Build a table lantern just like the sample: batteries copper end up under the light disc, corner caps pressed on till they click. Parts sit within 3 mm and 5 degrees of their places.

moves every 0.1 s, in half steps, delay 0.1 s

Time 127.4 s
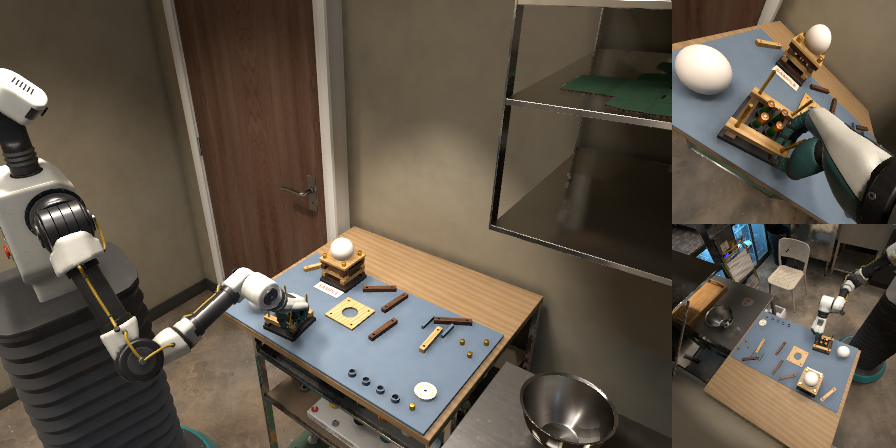C529 R456731524499600501559499581014t514532624i524560625m506561625r490542556l478542551e379694458

R499470502t500497500i500504500
R499444502m500503500
R499406502i500503500r500498503l500499503
R498386504499504502500t501498500i500503500m500503500r500498506
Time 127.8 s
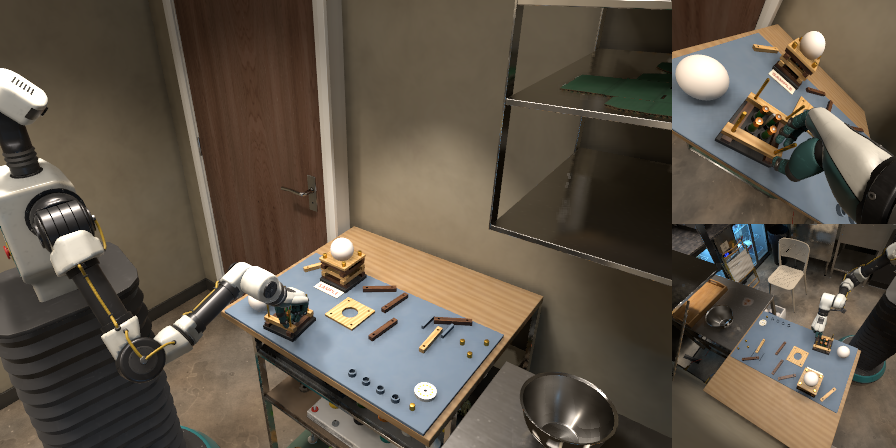C529 R456724524499600501559499581020t514529624i524564625m506564625r490542556l478542551e381693456

R505406509499524502500r500500505l501498506
R511448516499546502500r500500503
R513480521500560500500t500499500r500500502l500500503
R513490521498562499500r500500502l500500502
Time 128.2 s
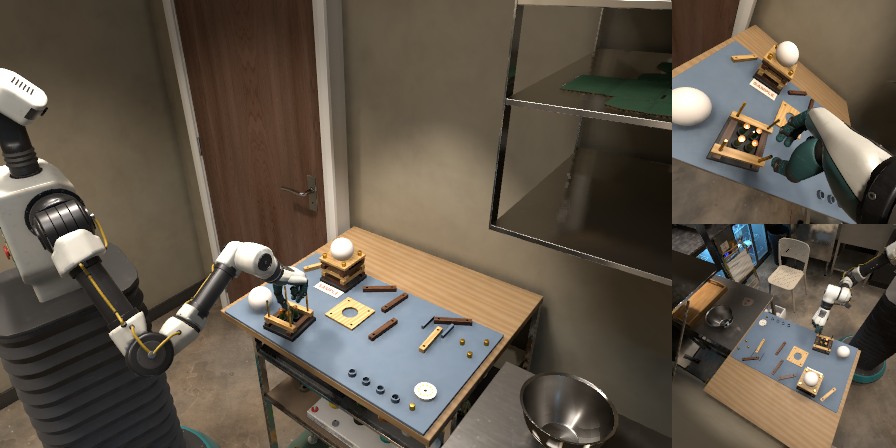C529 R458709526499600501574500567024t515527624i524566625m506567625r490541562l479539557e386690457

R510494517498552499500r500500502l500500502
R508496512498536499500r500500502
R504498506498520499500r500500502
hold
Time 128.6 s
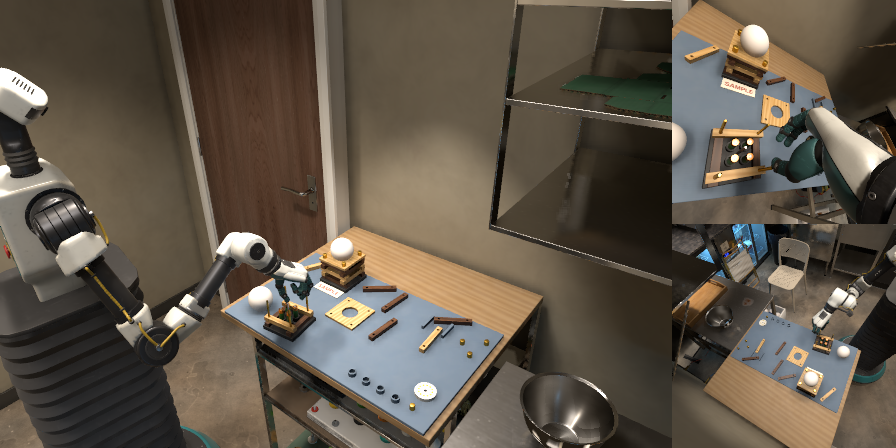C529 R460708529499600501591500542025t515527624i524566625m506567625r490540565l479540559e382698475

hold
hold
hold
B502502500
B506510500
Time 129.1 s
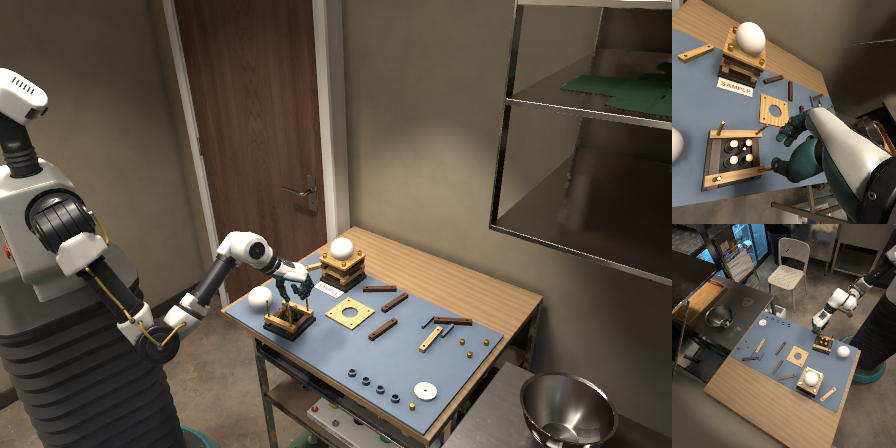C529 R460708529500600501592500540025t515527624i524566625m506567625r490541566l479540559e382699478

B513520500
B520530500
B527539500
B531547500
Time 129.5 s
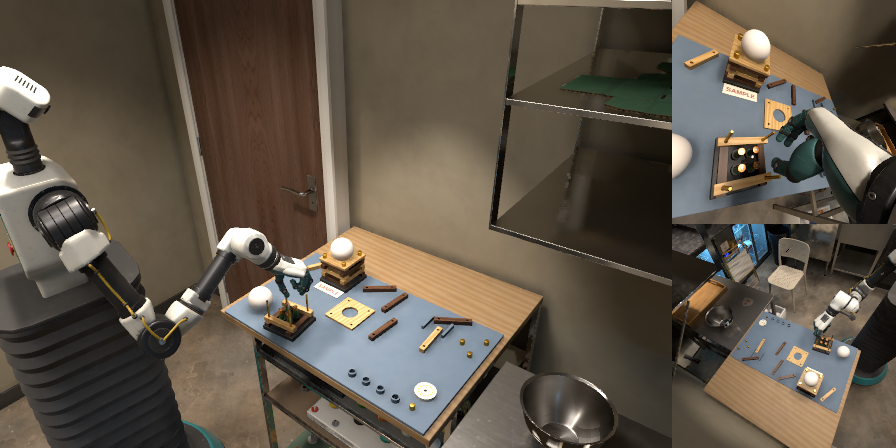C529 R459708539500600501592500540025t515527624i524566625m506567625r490541566l479540559e380699493

B535553500
B536555500
B537555500
B535553500
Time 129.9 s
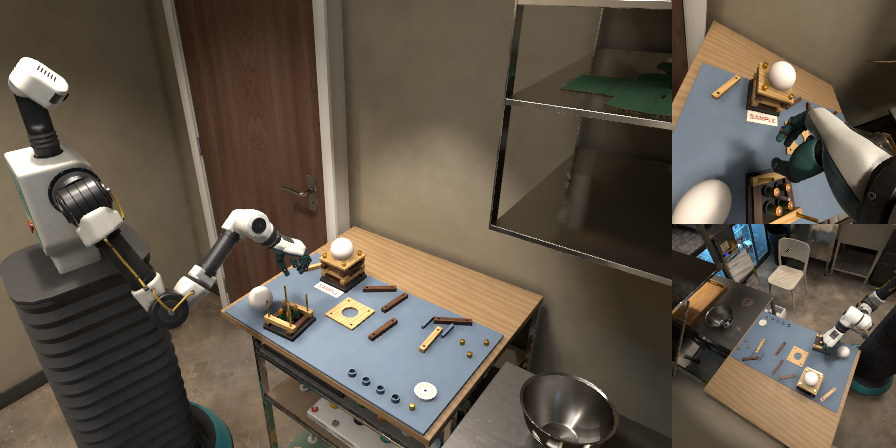C529 R457708567500600501592500540025t515527624i524566625m506567625r490541566l479540559e378699519

B533549500
B529543501
B524536501
B517526500
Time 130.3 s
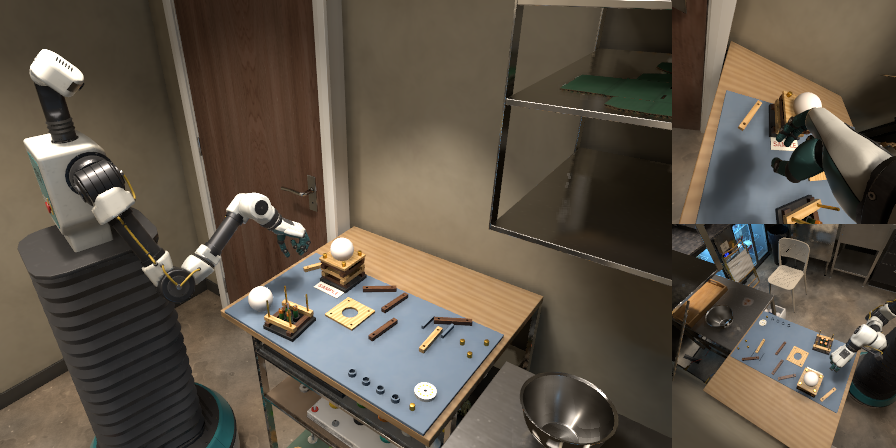C529 R455708589500600501592500540025t515527624i524566625m506567625r490541566l479540559e377699537

B511516500
hold
hold
hold
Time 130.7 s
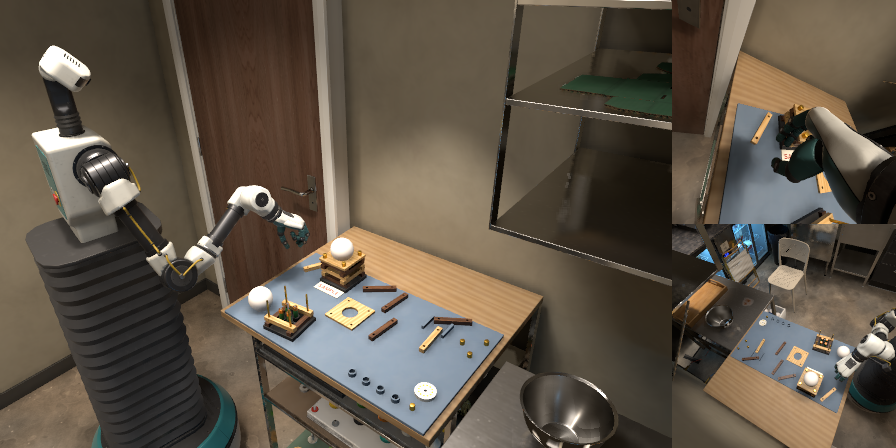C529 R454708598500600501592500540025t515527624i524566625m506567625r490541566l479540559e376699545

hold
hold
hold
hold
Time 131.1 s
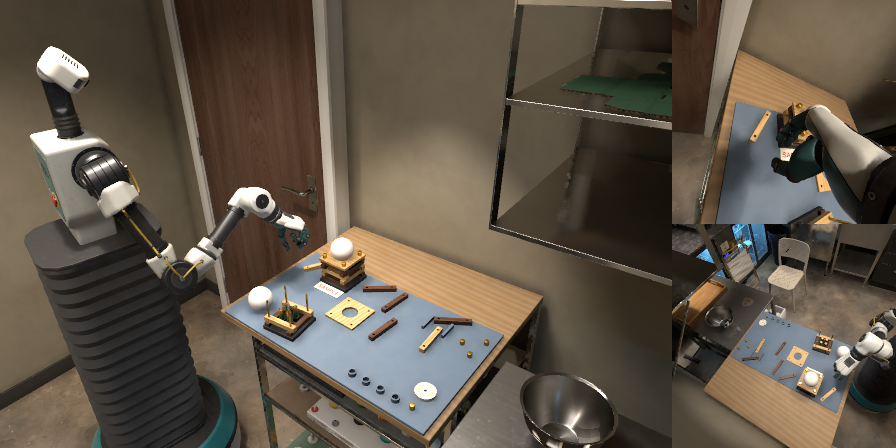C529 R454708597499600501592500540025t515527624i524566625m506567625r490541566l479540559e376699546

hold
hold
hold
hold
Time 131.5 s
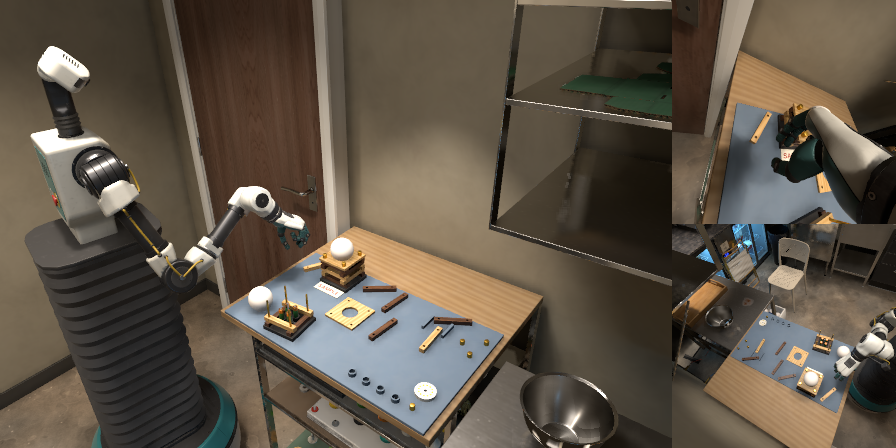C529 R454708597500600501592500540025t515527624i524566625m506567625r490541566l479540559e376699546

R499500506500510500500
R502504510500524500500
R507508514500542500500
R512510516498554499500
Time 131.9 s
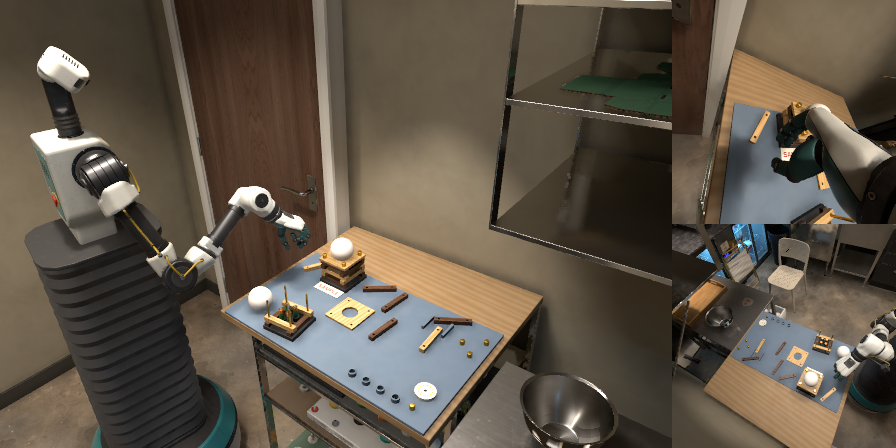C529 R455709598499600501594500534025t515527624i524566625m506567625r490541566l479540559e375700550

R513514519498562499500
R513516519498566499500
R513516519498566499500
R516514518498566499500
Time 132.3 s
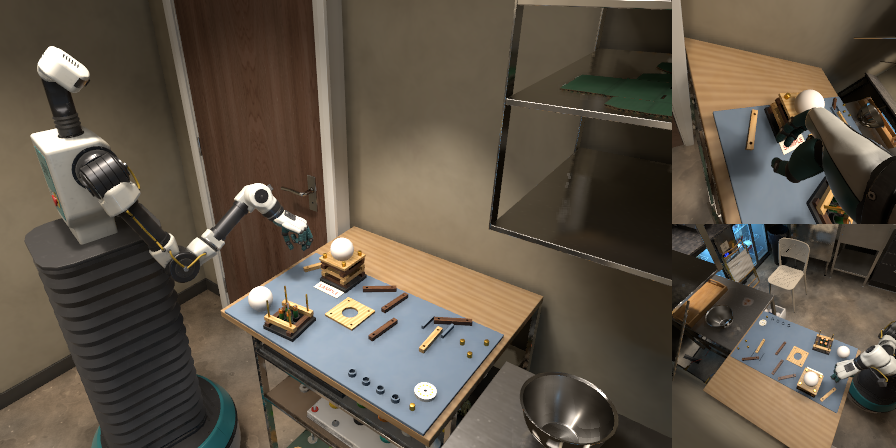C529 R458712601500600501600500495025t515527624i524566625m506567625r490541566l479540559e371701567

R516514518498566499500
R513516519498566499500
R513516519500566500500
R513514519500566500500
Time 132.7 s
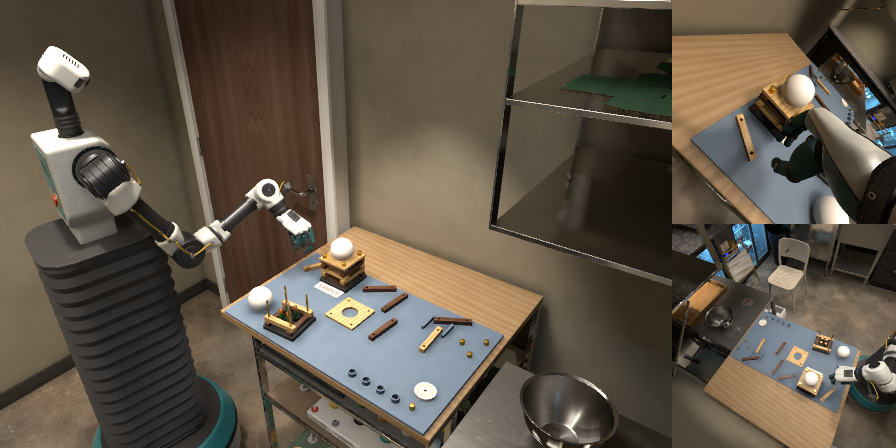C529 R461716604500600500588500452025t515527624i524566625m506567625r490541566l479540559e373697581

R512514516500566500500
R511516516498564499500
R511522514498558499500
R510528513500550500500
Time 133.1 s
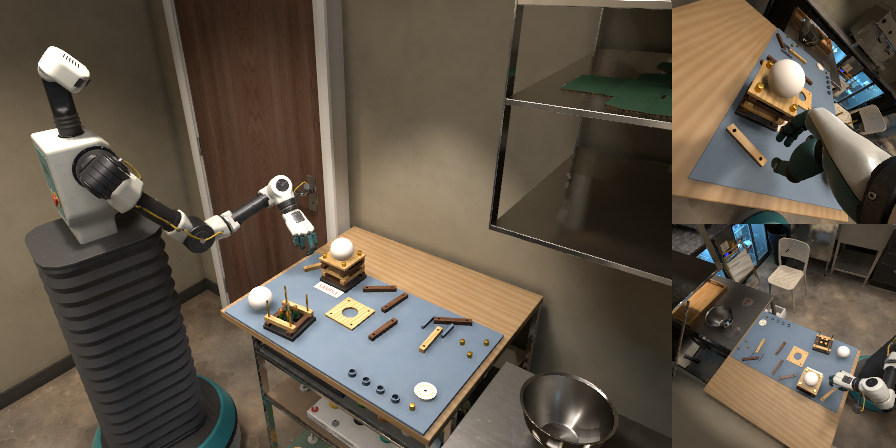C529 R464720608500600500555500416025t515527624i524566625m506567625r490541566l479540559e382687592

R505538509500532500500
R500544504
R497532501
R497512501
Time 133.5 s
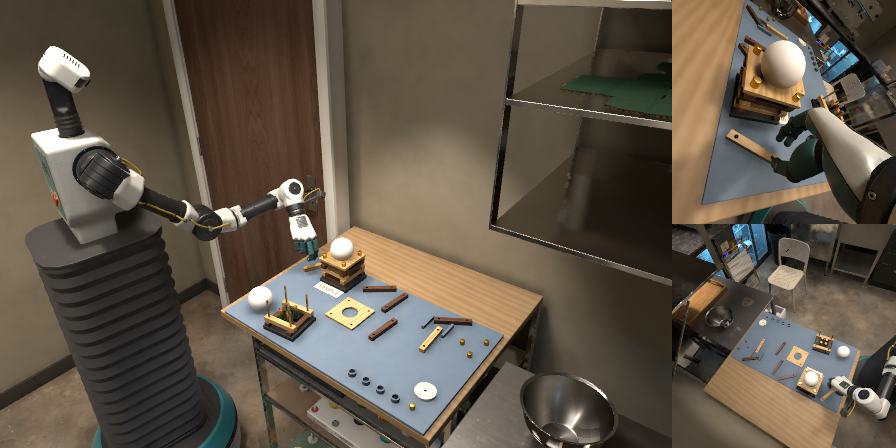C529 R466727609499600500538500408025t515527624i524566625m506567625r490541566l479540559e385683595

hold
hold
hold
R498512499501498498500
R498528499
